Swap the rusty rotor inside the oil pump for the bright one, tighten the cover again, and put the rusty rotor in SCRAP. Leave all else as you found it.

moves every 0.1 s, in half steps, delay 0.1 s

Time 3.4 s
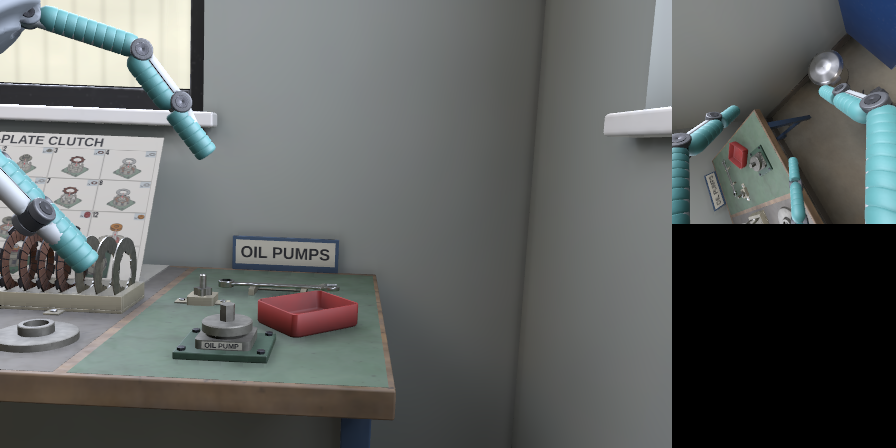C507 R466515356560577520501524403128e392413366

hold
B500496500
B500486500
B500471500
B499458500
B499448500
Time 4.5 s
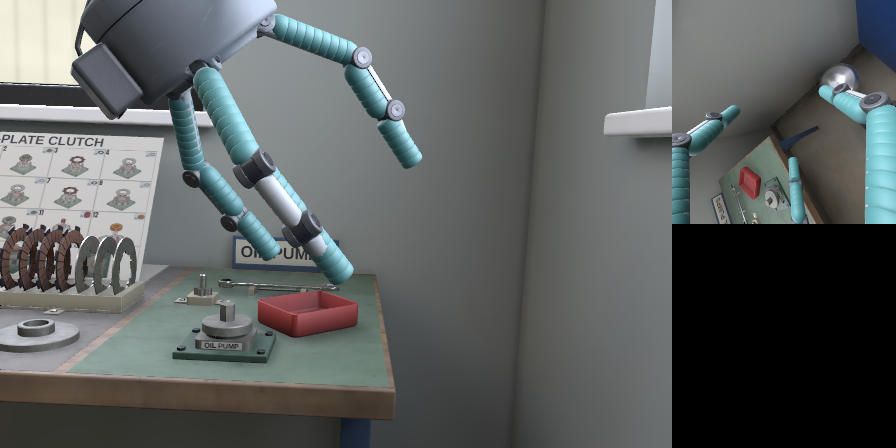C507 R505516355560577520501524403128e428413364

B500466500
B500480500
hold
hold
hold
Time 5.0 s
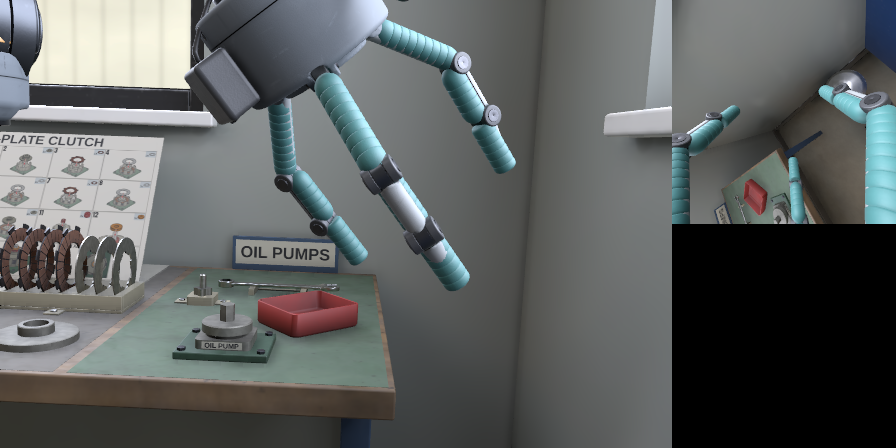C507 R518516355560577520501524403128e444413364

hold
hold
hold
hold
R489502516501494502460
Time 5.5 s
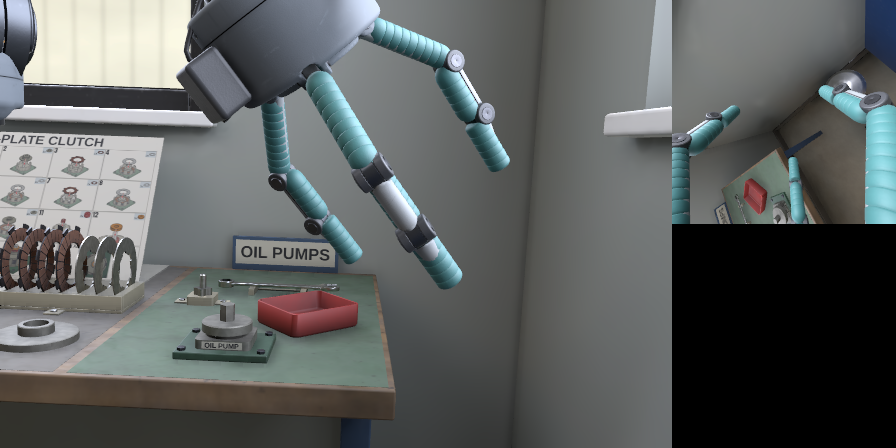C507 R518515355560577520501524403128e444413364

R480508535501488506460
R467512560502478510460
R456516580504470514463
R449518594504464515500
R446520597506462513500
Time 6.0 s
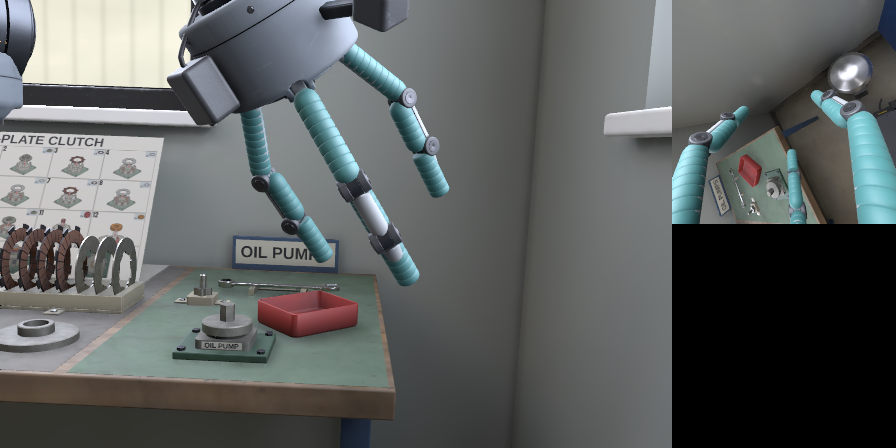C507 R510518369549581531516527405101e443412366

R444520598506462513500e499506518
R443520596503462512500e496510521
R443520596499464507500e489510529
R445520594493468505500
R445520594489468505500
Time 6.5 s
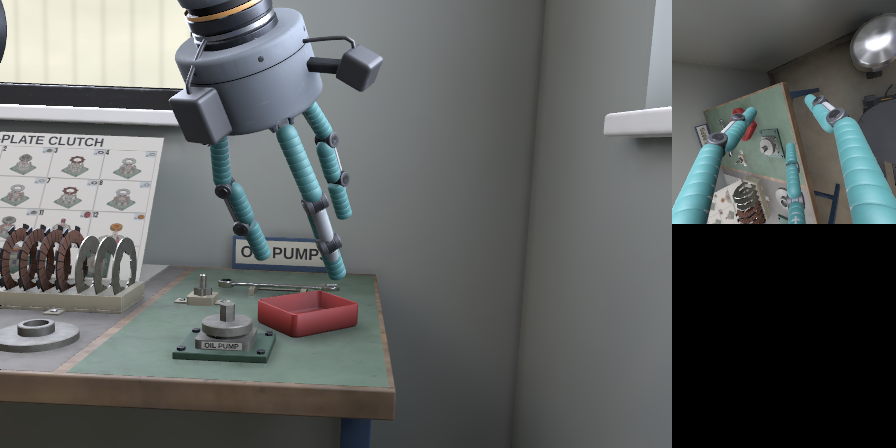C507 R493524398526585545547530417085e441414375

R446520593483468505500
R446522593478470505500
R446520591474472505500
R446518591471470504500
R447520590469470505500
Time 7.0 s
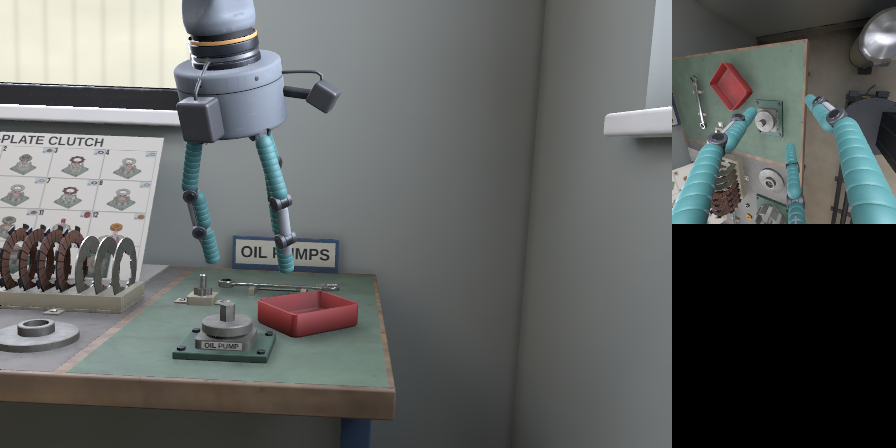C507 R480529420512594532566517427085e437413387

R445524589470470506500
R447528588471470508500
R452540580471470508500
R460550565474472505500
R477550538483480501500
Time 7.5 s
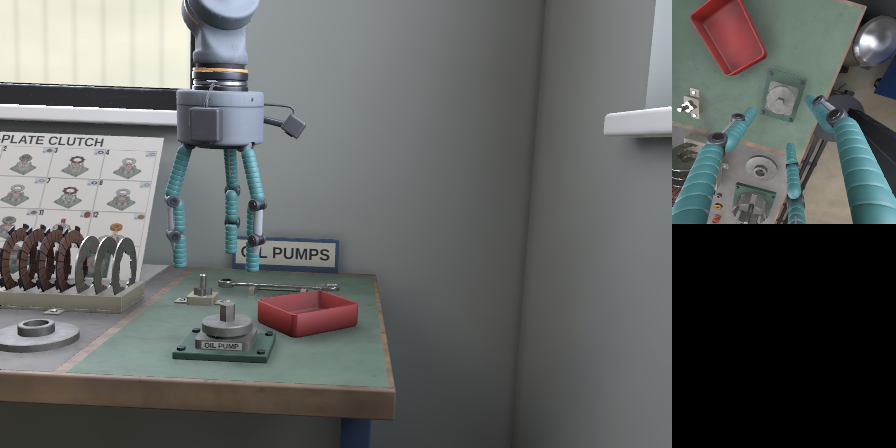C507 R467538443500600506584503446085e437419409

R490540513493488499500
R499522498
hold
hold
hold
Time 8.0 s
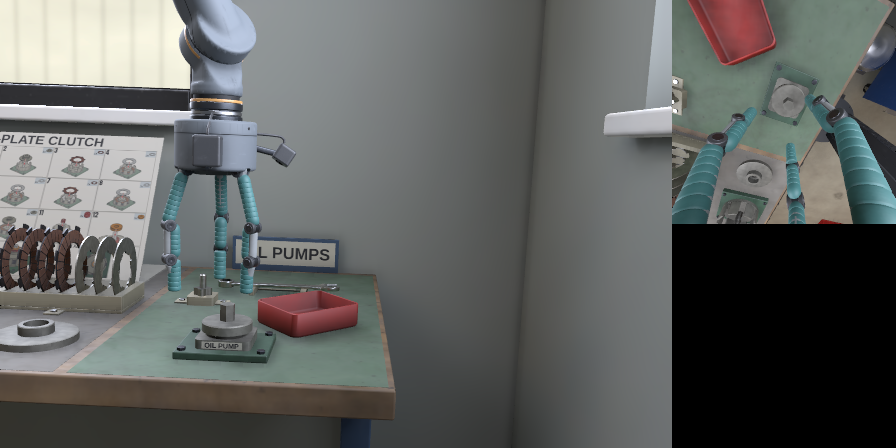C507 R465545446500600500588500453085e439426419

R508514499
R516530497498502501500
R522544499498504501500
R522550499500504500489
R514548498
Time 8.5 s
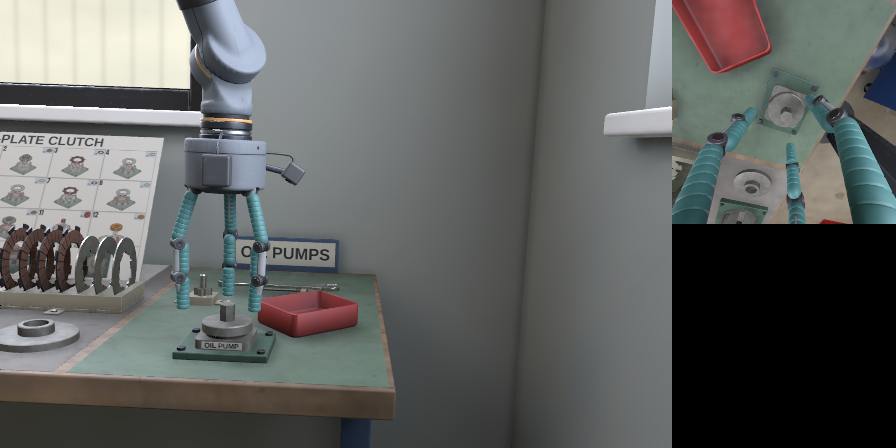C507 R469554446500600499587500451085e445431422

R506536498
R500520500
hold
hold
R499498498500500500460
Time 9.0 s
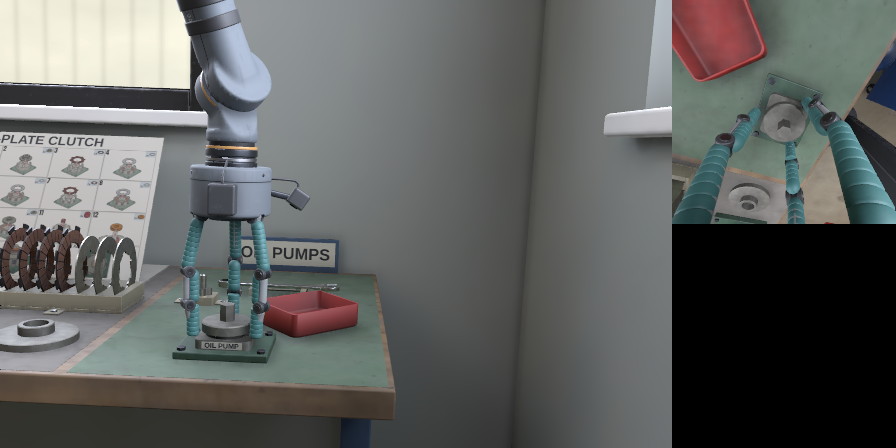C507 R470559446500600500587500450074e447435424

R500500500500500500460
R500500500500500500460
R500500500500500500460
R500500500500500500460
R500500500500500500490
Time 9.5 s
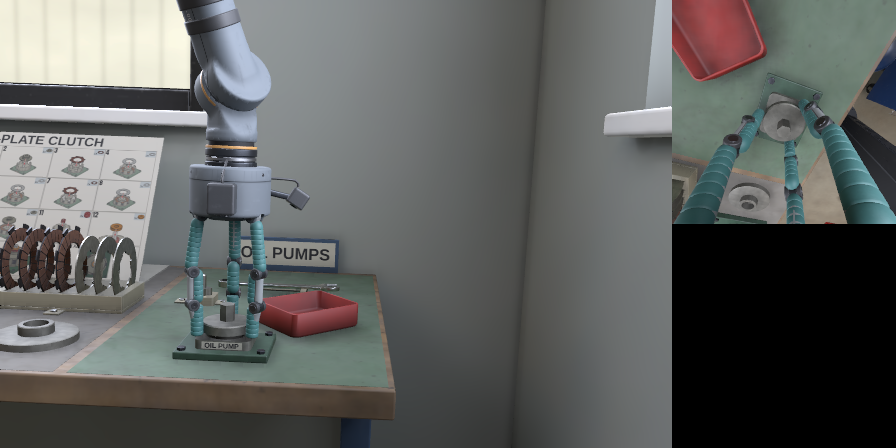C507 R470559446500600500587500450063e447435424

R500500500500500500490
R500500500500500500490
hold
hold
R500500500500476500500
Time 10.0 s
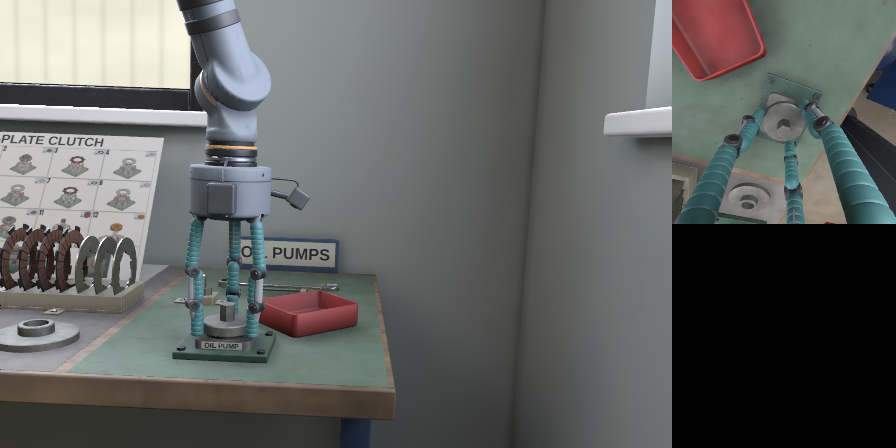C507 R470559446500600500587500450062e447435424

R500500500500448500500
R500500500500416500500
R500500500502394499500
R500500500503384501500
R500500500501386502500
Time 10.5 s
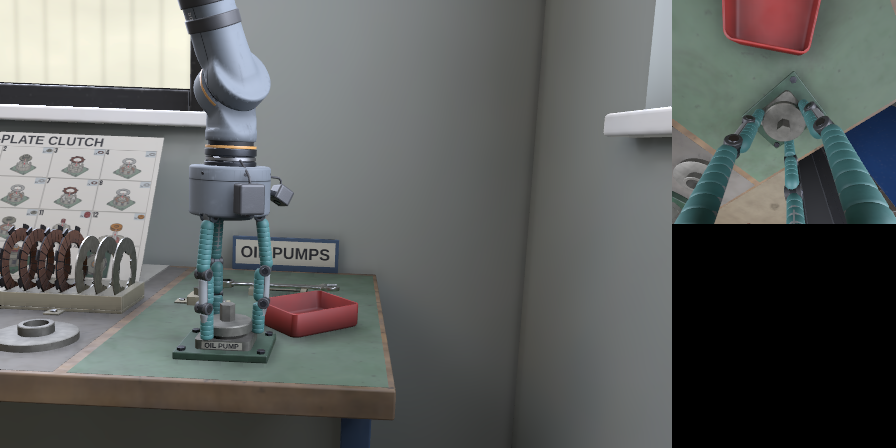C507 R469559446500600499597500523062e449434425

R501500502501388502500
R501500502501388502500
R500500500501388502500
R500500500501388502500
R500500500501388502500
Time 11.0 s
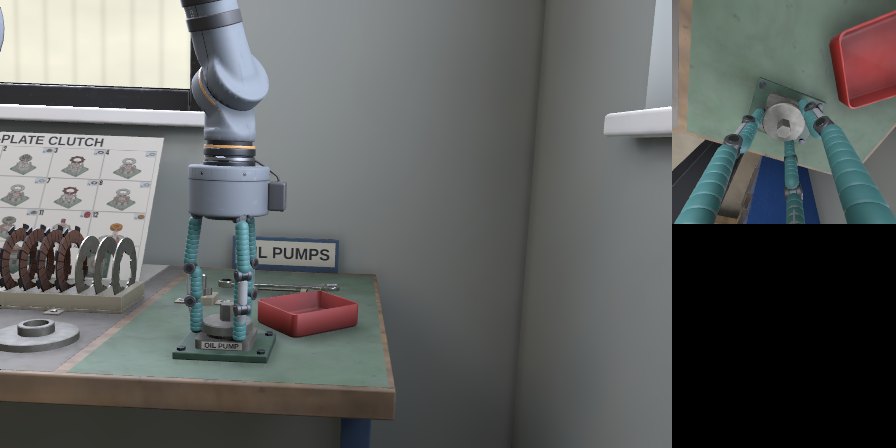C507 R469559446501600500529500596062e451433425

R500500500501388502500
R500500500499388503500
R500500500499388503500
R500500500499388503500
R500500500499386503500
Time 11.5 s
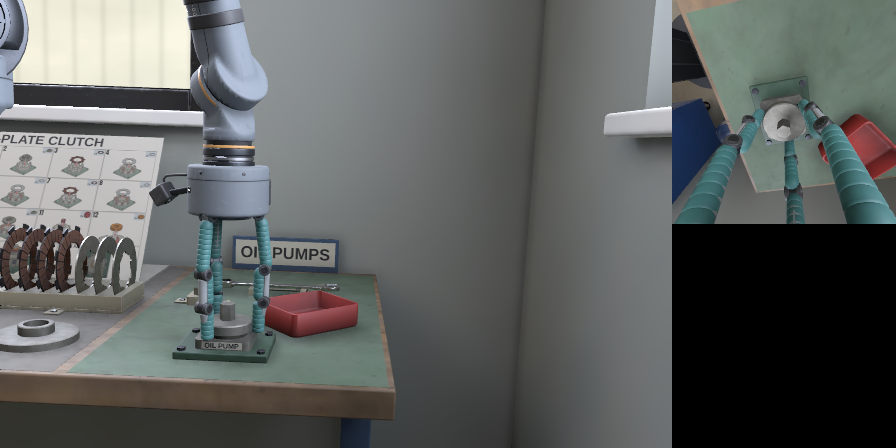C507 R469559446501600500432500573062e453432425

R500500500499386503500
R500500500499388503500
R500500500499388503500
R500500500498388501500
R500500500498388501500
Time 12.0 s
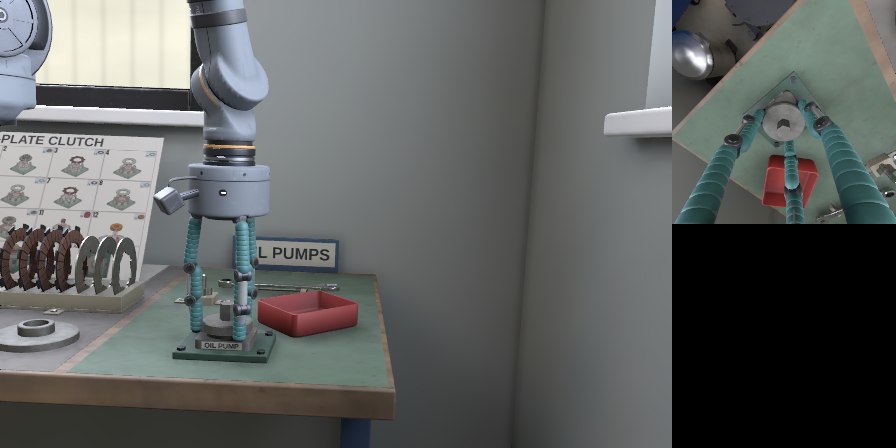C507 R469558446501600501403501477062e455431425

R500500500498388501500
R500500500498386501500
R502500499498386501500
R502500499498388501500
R502500499498392501500
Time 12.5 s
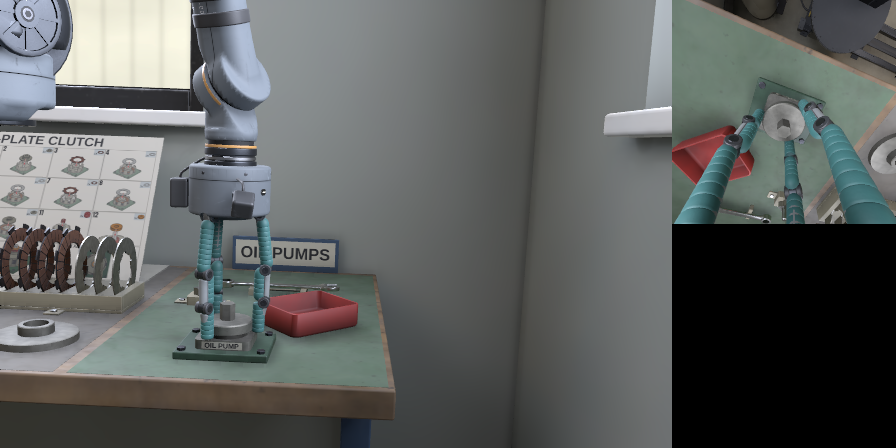C507 R469558446500600501471501404062e457431423

R500500500498410501500
R500500500497436499510
R502500499499466498509
hold
R500500500498498501500
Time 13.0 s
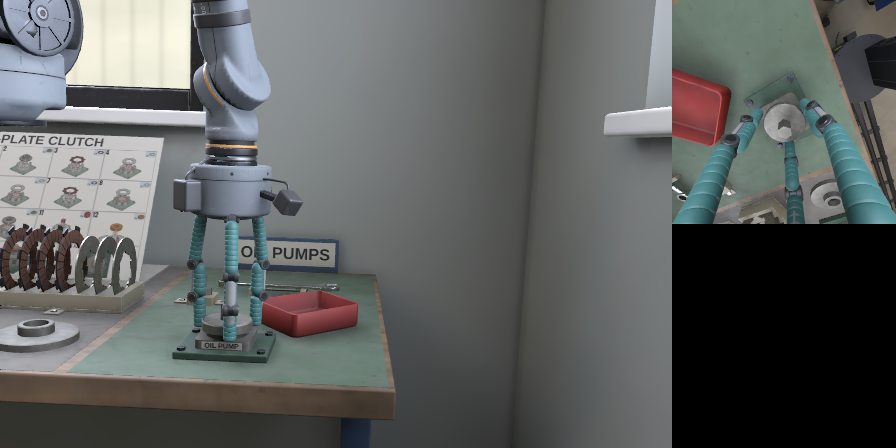C507 R470558446500600500521500402071e458431423

R498500501498504501500
R500500500500524500500
R500500500500548500500
R500500500500578500500
R500500500500600500500
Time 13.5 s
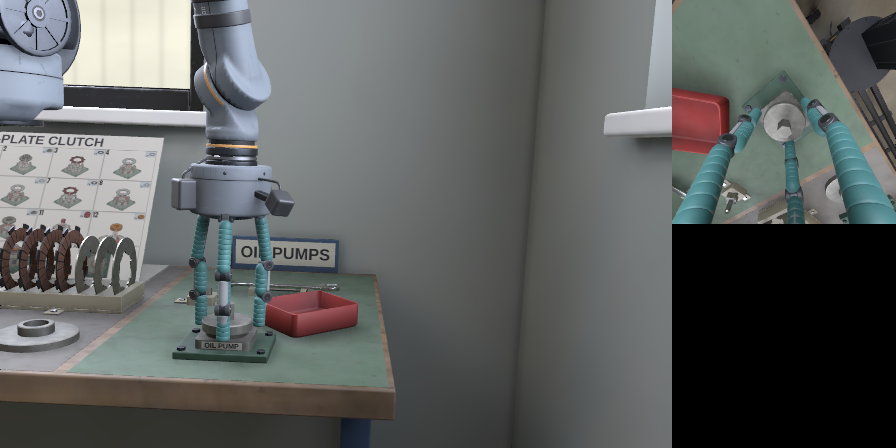C507 R470558446500600500496500400071e458431423

R500500500499610498500
R500500500497612499500
R500500500498612501500
R500500500500612500500
R500500500499612498500
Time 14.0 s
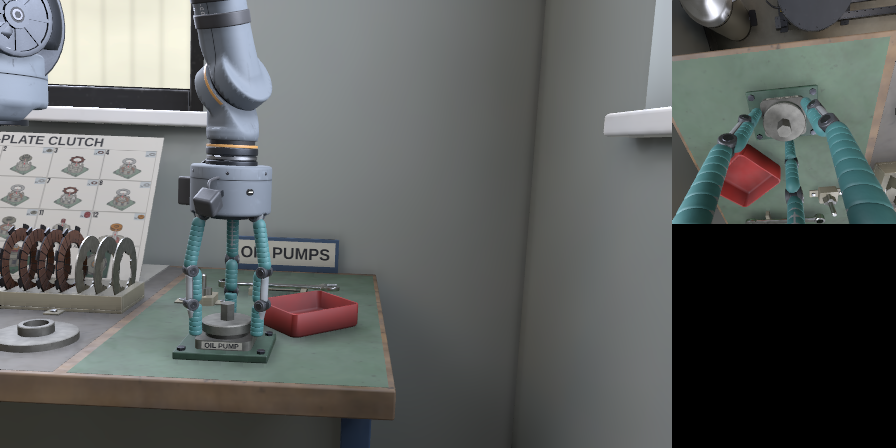C507 R470558446499600500413499452071e456431424

R500500500499612498500
R498500501500612500500
R500500500500612500500
R502500499499612498500
R500500500499612498500
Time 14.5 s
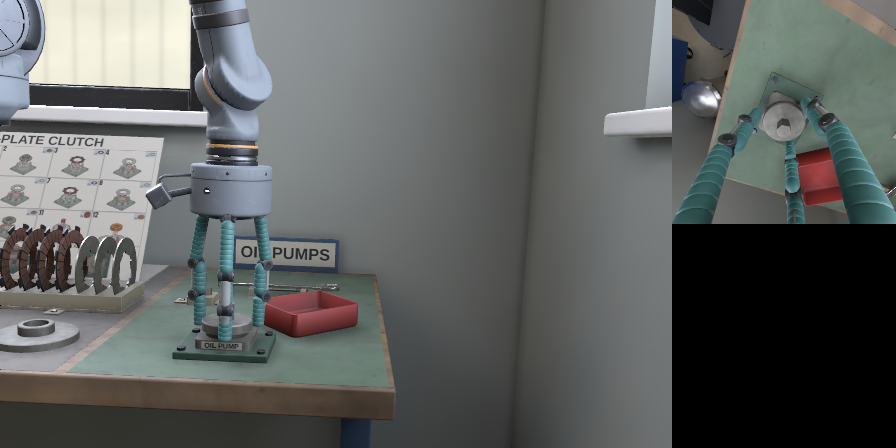C507 R470558446500600500420500560071e454432425

R498500501500612500500
R500500500500612500500
R500500500500612500500
R500500500499610498500
R500500500497610499500
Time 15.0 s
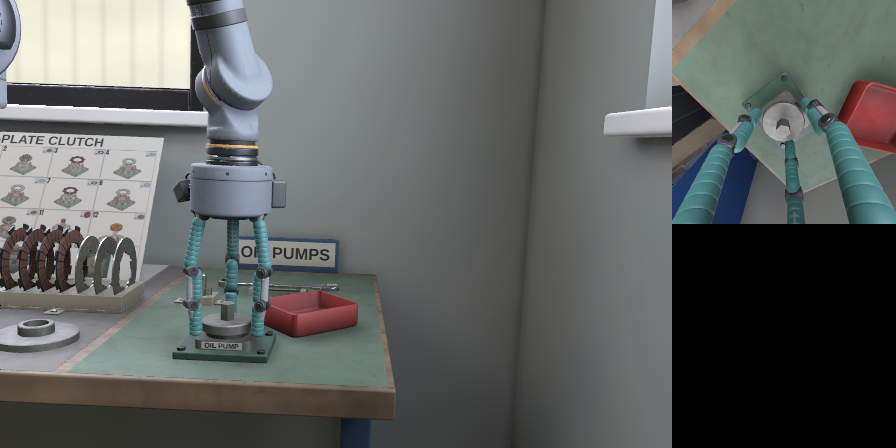C507 R470558446500600500512500599071e452432425

R500500500498612501500
R500500500500612500500
R500500500499612498500
R498498501499612498500
R498500501499612498500
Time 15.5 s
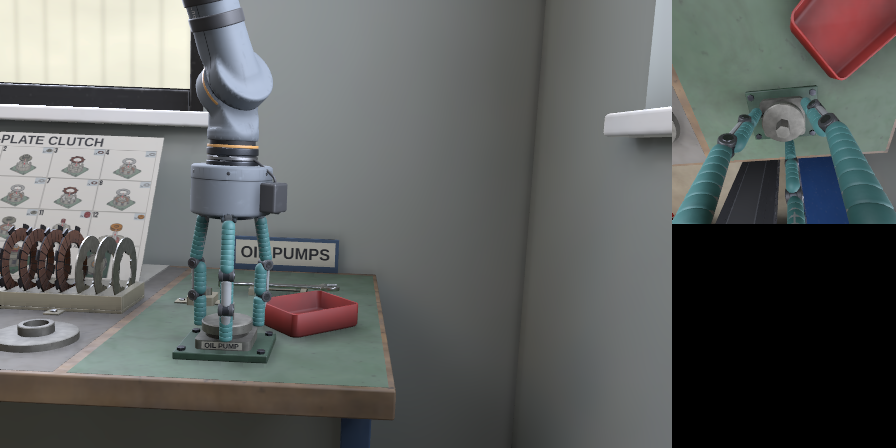C507 R470558446500600500587500549071e450433424

R500500500499612498500
R500500500500608500500
R500500500500588500500
R500500500498564501500
R500500500498534501500
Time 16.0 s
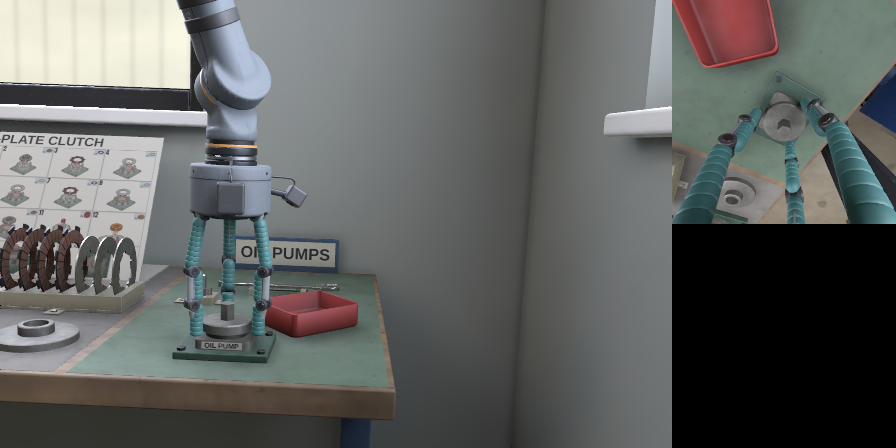C507 R469558446500600500592500460071e447435424

R502500499500512500500
hold
R500500500500498500460
R498500501500498500460
R500500500499500498460
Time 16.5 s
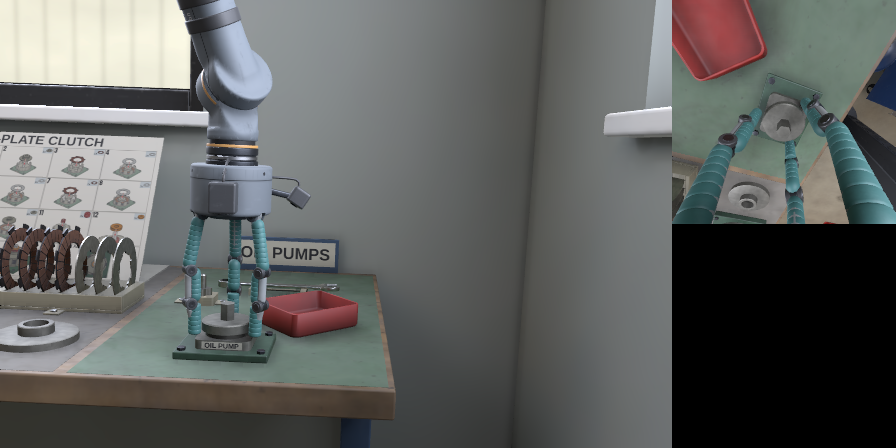C507 R470558446499600500587500451065e447435424

R500500500500500500460
R500500500500500500490
R500500500500500500490
R500500500500500500490
hold
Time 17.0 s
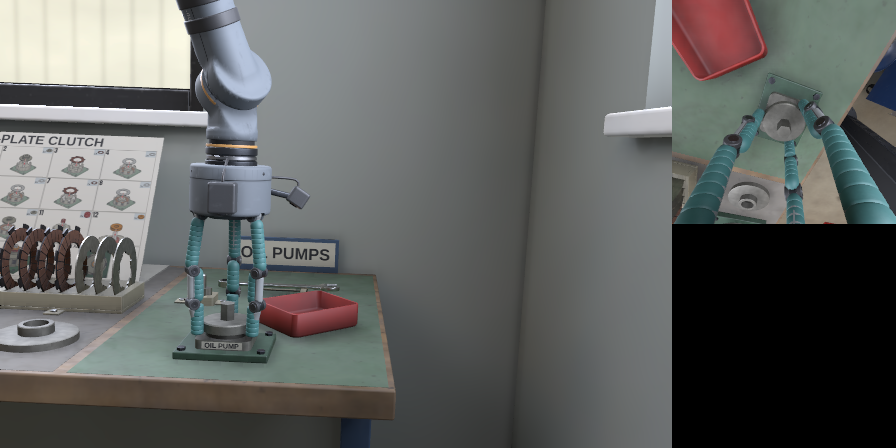C507 R470558446500600500587500451062e447435424

hold
hold
R500500500500476500500
R500500500500450500500
R500500500500422500500
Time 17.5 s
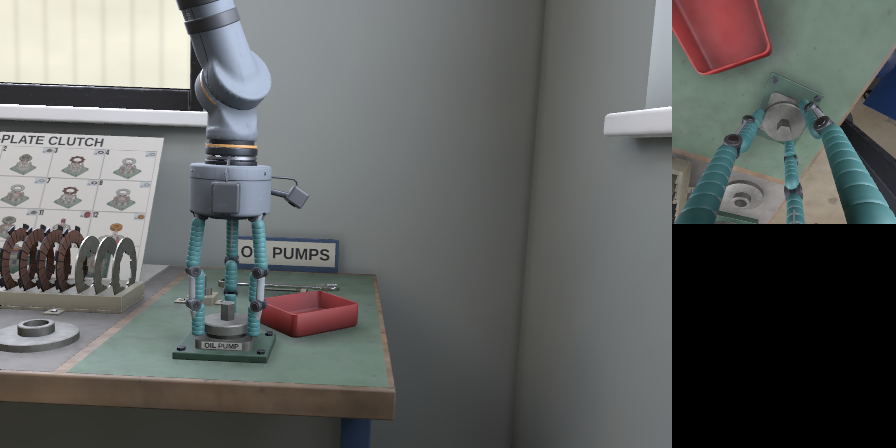C507 R470558446500600500594500467062e447435424

R500500500500400500500
R500500500502390499500
R500500500503388501500
R500500500501388502500
R500500500501388502500
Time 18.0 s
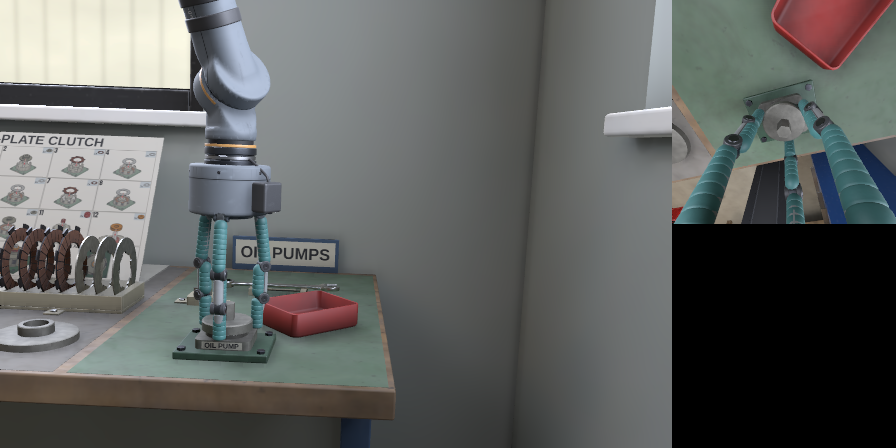C507 R469558446500600499585500552062e448434424

R500500500501388502500
R500500500501386502500
R500500500501388502500
R500500500501388502500
R501500502501388502500
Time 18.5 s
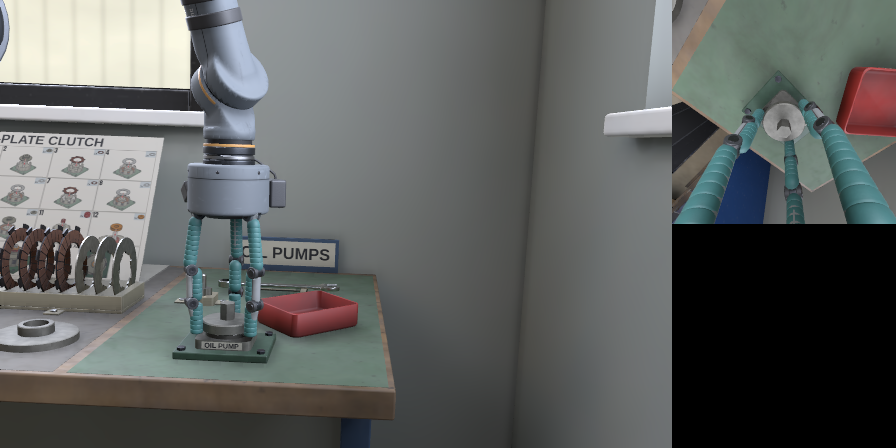C507 R469558446501600500497500600062e450432425

R501500502499388503500
R501500502499388503500
R501500502499386503500
R501500502499386503500
R501500502499388503500
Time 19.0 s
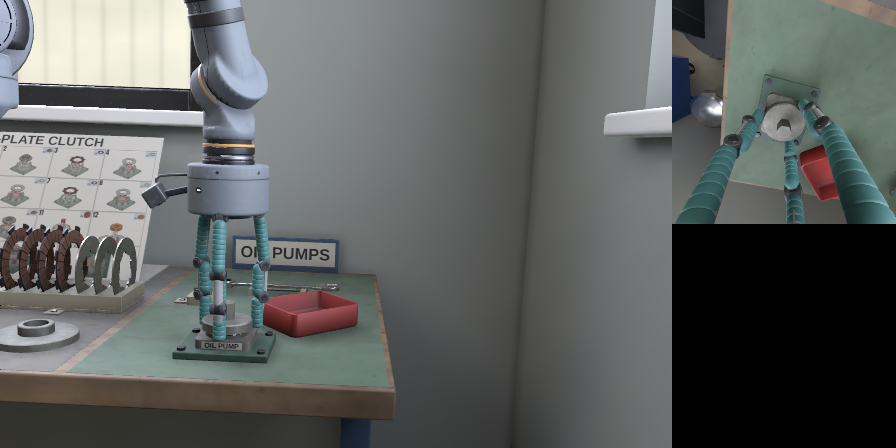C507 R469558446501600501408501538062e453431425

R501500502499388503500
R500500500499388503500
R500500500498388501500
R500500500498388501500
R500500500498388501500
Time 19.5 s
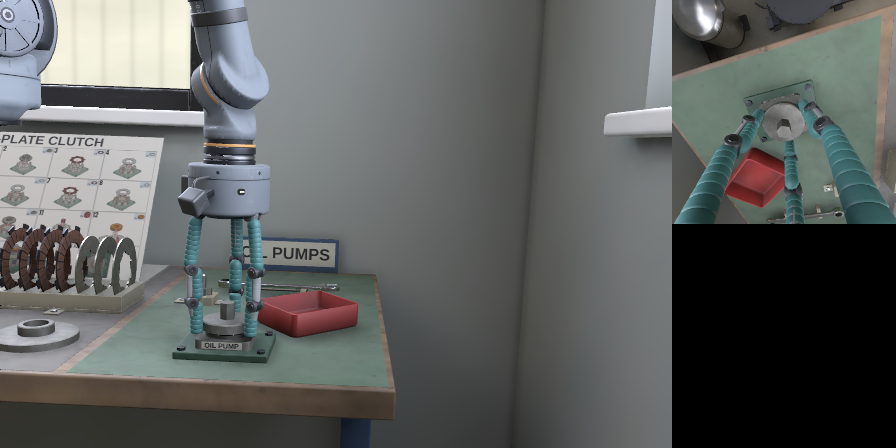C507 R469558446500600501420501439062e456431424

R500500500498386501500
R500500500498386501500
R500500500498392501500
R500500500498412501500
R500500500498436501510
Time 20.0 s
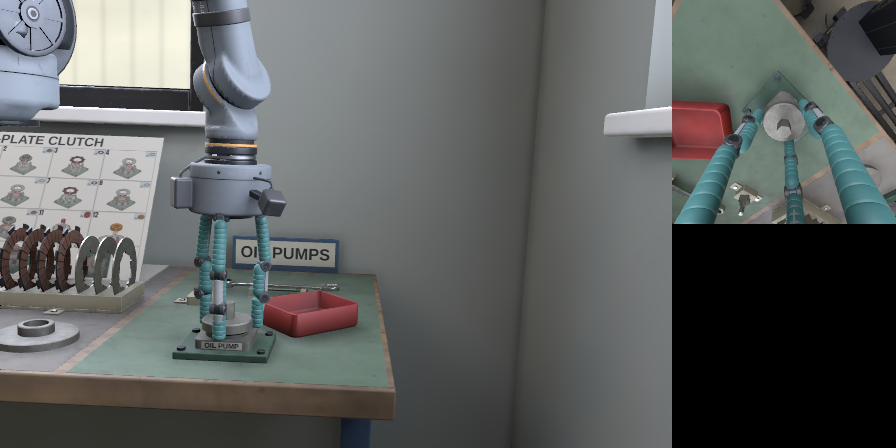C507 R469558446500600501506501400062e457431423

R500500500498464501509
hold
hold
R500500500499504498500
R502500499499524498500
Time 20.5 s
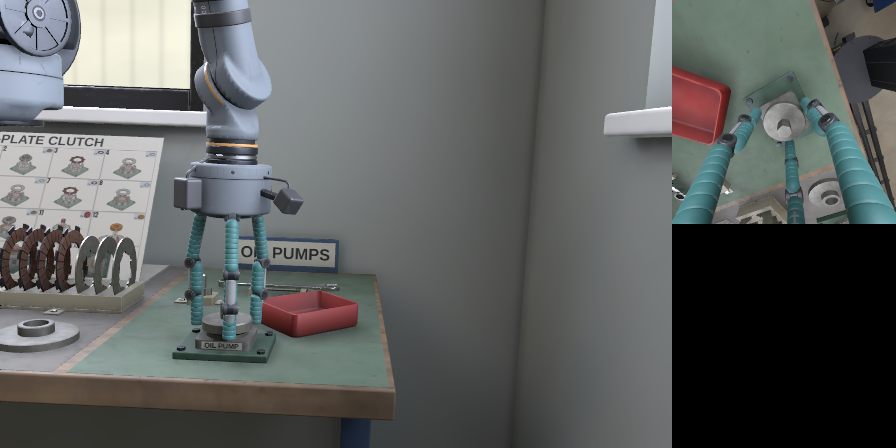C507 R469558446500600500521500402071e458431423

R500500500500548500500
R500500500500574500500
R500498500500594500500
R500498500500602500500
R500500500500604500500
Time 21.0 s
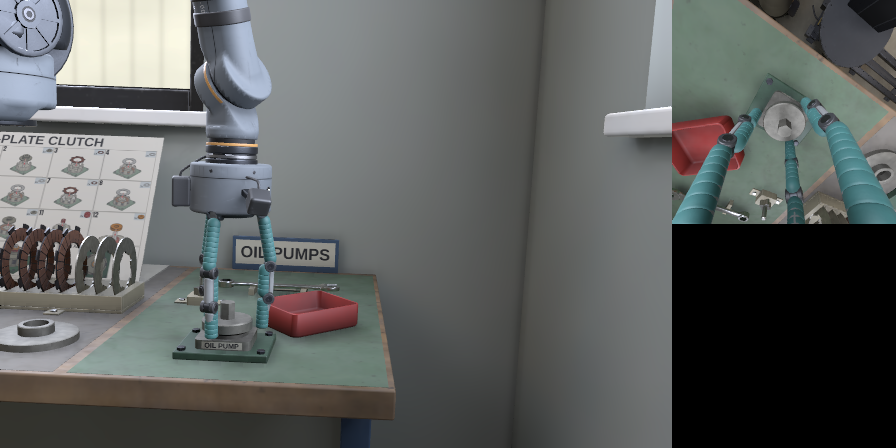C507 R470558446500600500461500408071e457431424

R500500500499604498500
R500500500497602499500
R500500500500602500500
R500500500500604500500
R500498500500604500500
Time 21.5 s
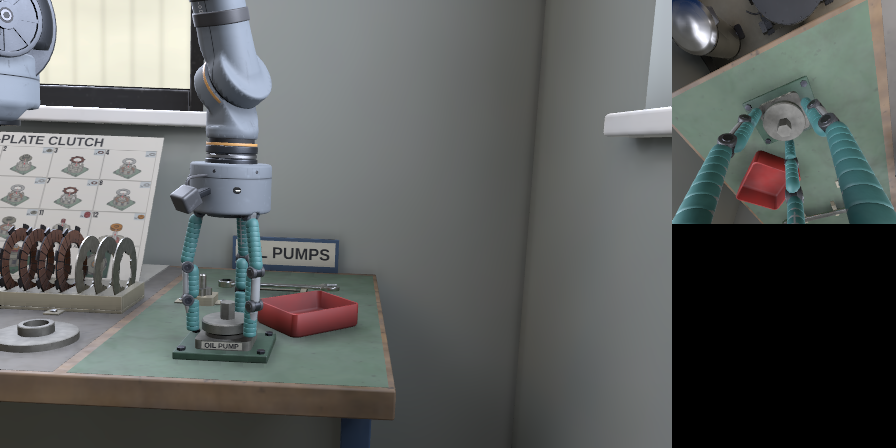C507 R470558446500600500401500489071e455431424

R500498500499604498500
R500500500499602498500
R500500500500602500500
R500498500500604500500
R500498500500604500500
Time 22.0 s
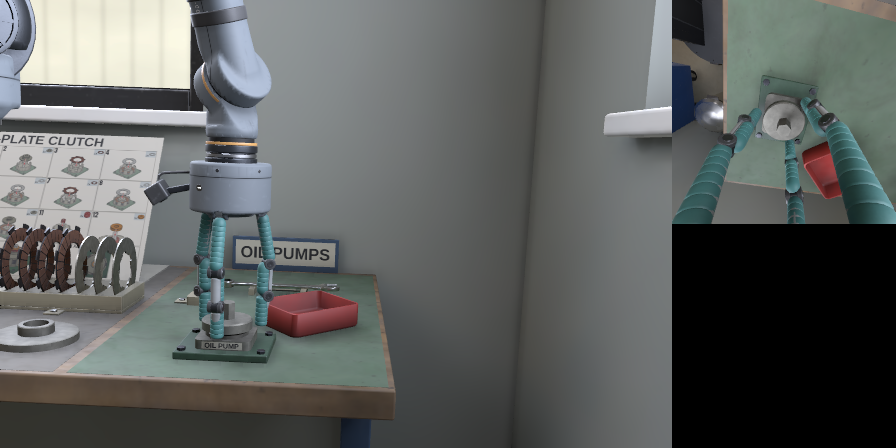C507 R470557446500600500435500576071e453431424

R498500501500602500500
R498500501498604501500
R500500500497604499500
R502500499499602498500
R500498500499602498500
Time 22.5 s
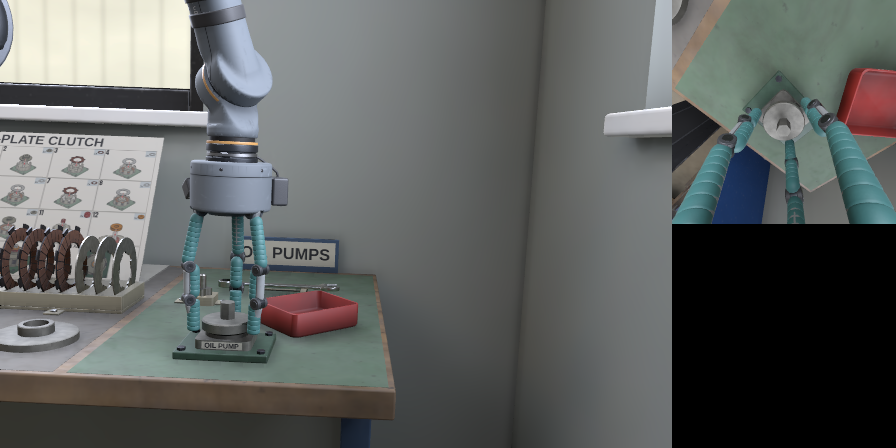C507 R470557446500600500516500599071e451432424

R500498500500604500500
R500500500500604500500
R500500500499604498500
R498500501497602499500
R498498501500600500500
